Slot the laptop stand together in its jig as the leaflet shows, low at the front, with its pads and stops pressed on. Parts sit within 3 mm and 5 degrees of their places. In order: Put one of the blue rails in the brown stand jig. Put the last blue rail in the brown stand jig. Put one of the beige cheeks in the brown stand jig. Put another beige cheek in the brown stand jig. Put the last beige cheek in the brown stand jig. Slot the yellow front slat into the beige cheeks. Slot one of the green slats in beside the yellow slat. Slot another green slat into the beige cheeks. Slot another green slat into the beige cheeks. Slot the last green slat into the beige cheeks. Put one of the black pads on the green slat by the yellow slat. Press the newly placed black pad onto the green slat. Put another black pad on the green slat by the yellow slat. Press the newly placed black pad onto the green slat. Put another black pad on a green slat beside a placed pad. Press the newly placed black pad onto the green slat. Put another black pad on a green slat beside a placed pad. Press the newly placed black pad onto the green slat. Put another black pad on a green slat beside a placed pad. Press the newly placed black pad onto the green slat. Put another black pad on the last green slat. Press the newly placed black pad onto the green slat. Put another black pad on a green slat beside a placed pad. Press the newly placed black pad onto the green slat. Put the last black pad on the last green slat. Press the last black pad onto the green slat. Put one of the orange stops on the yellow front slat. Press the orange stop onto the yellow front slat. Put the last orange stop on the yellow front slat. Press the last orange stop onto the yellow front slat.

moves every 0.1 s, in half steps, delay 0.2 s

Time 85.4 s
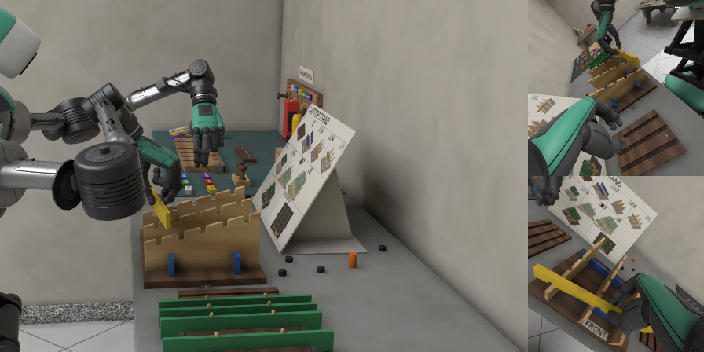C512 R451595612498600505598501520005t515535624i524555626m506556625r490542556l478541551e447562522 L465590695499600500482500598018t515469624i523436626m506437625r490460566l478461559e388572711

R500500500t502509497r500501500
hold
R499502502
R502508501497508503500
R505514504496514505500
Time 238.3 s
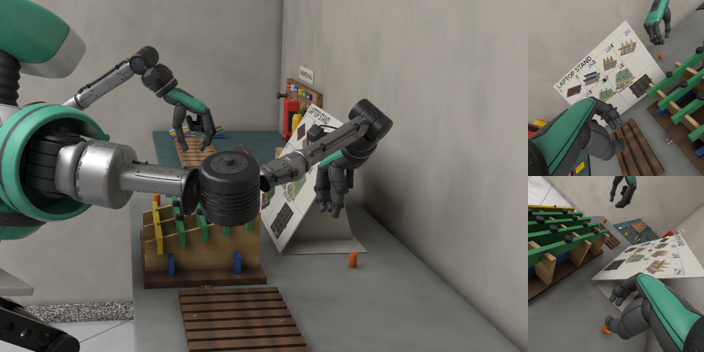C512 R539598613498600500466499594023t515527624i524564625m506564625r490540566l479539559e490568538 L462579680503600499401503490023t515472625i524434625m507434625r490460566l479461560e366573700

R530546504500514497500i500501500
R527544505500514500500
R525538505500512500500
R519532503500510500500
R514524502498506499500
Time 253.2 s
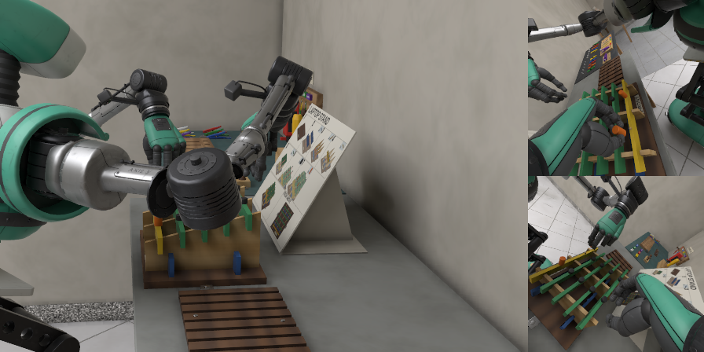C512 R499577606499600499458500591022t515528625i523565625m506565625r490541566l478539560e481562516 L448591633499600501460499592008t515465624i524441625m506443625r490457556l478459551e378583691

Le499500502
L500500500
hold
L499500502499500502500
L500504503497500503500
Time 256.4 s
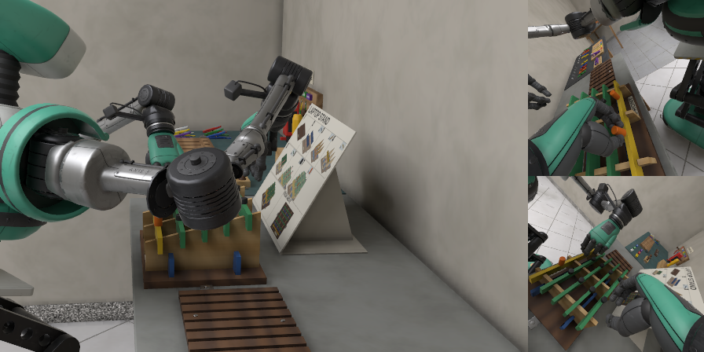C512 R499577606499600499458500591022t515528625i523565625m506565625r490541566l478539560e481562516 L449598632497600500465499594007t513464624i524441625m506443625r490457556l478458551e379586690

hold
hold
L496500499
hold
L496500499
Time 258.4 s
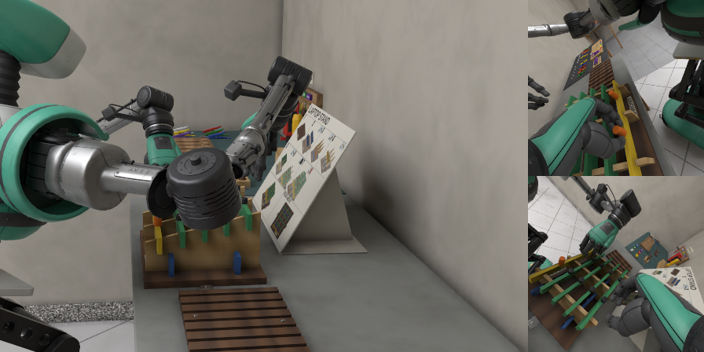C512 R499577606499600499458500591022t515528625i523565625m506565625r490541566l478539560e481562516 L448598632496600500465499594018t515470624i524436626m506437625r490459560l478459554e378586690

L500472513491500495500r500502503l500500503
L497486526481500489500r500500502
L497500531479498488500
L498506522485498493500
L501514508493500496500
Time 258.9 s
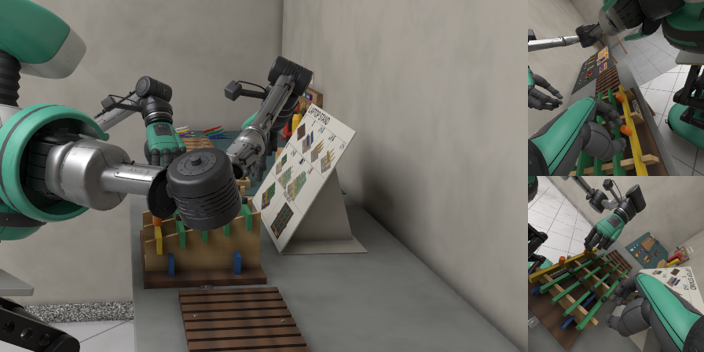C512 R499577606499600499458500591022t515528625i523565625m506565625r490541566l478539560e481562516 L448593636503599490465511593022t515472624i524434626m506434625r490460566l478461559e375588692

L500526503
L499530502
L499536504
L501538506i500501500
hold
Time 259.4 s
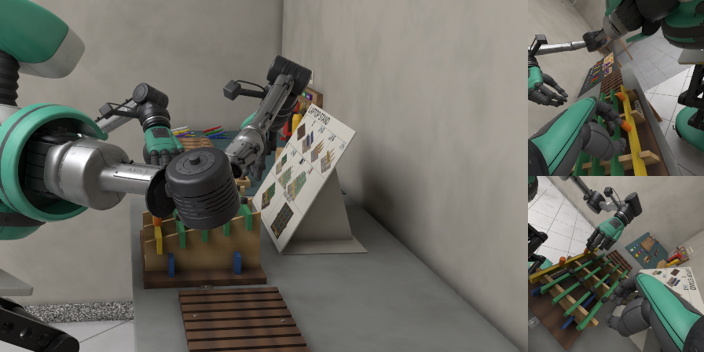C512 R498576605499600499458500591022t515528625i523565625m506565625r490541566l478539560e481562516 L448594636506599484466517592023t515472624i524434625m506434625r490460566l478461559e372591692

hold
L500536503i500503501
hold
R506496487500496500500t500495500i500505500m500506500 L500524503506500502500
R510492459500488500500t500491500i500509500m500509500 L502502501502500501500i500504502e499492504
R515488432500480500500 L498478509t500507500i499497502m500494500
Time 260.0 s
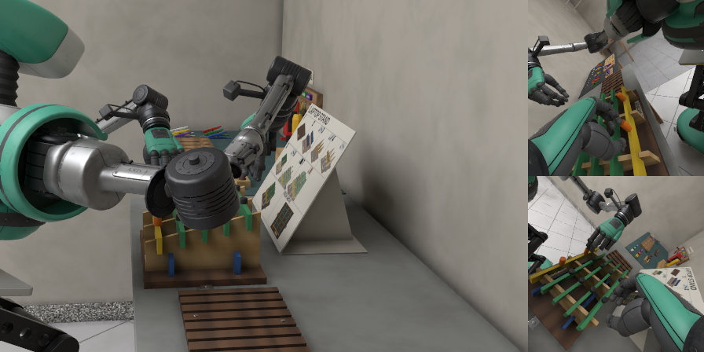C512 R498577605499600499458500591023t515528625i523565625m506565625r490541566l478539560e481562516 L448595637506598483465518592023t515472624i524433625m506434625r490460566l478461559e371592692

R514482415502474501500 L492450522503500500500t500509500i499492501m500491500
R512480411502472501500 L479430550i500491499
R511482418500474500500 L466428584
R509490442499480502500 L458434610500502500500
R505496473 L456444622
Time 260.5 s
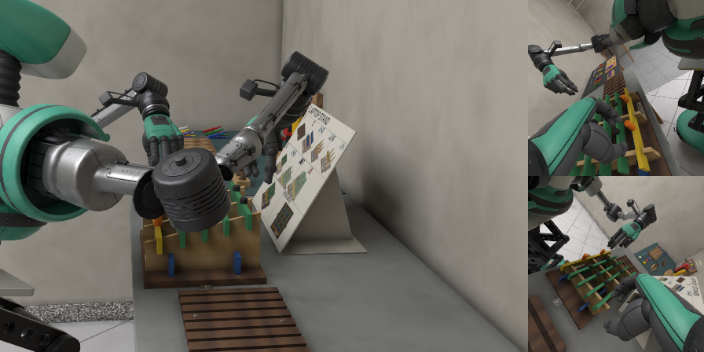C512 R502573589499600500443499582040t515519625i523574625m506574625r490541566l478539560e477561509 L446586642506598483465518592038t515479625i523427627m506426625r490460566l478461559e371587694

L459456612
L466466591
L477478562
L488492529
hold
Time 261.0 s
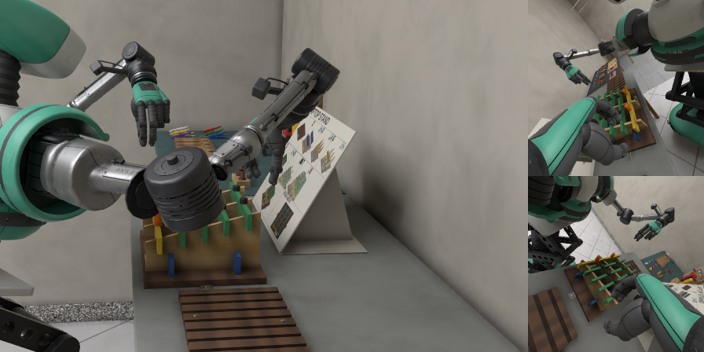C512 R503572581498600500436499577040t515519625i523574625m506574625r490541566l478539560e475560508 L435572670506598482466519592040t515481624i524425626m506425625r490460566l478461559e362580700

hold
hold
hold
hold
hold
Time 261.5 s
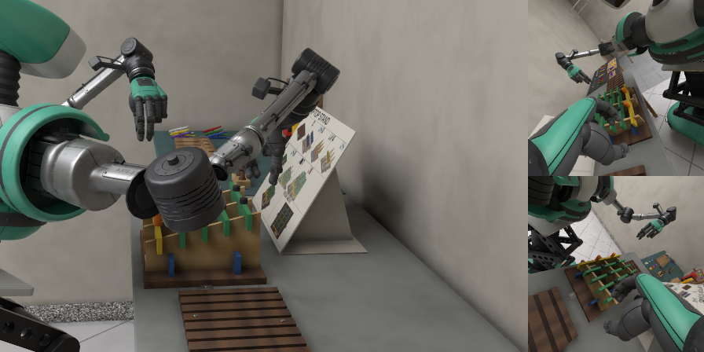C512 R503572581498600499436499577040t515519625i523574625m506574625r490541566l478539560e475560508 L434572672506598482466518592040t515481624i524425626m506425625r490460566l478461559e362579700

hold
hold
L500498500
hold
hold
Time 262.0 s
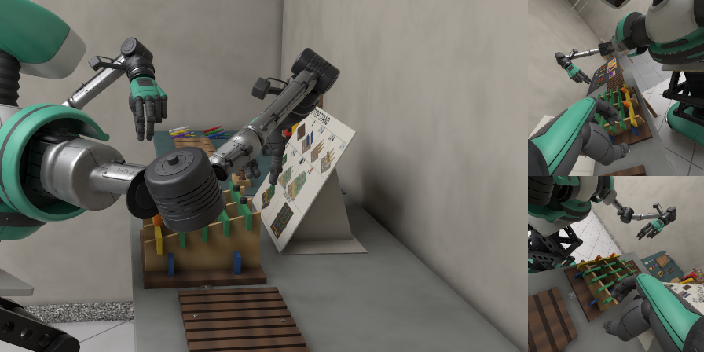C512 R503572581498600499436499577040t515519625i523574625m506574625r490541566l478539560e475560508 L434572672506598482466518592040t515481624i524425626m506425625r490460566l478461559e362579700

done
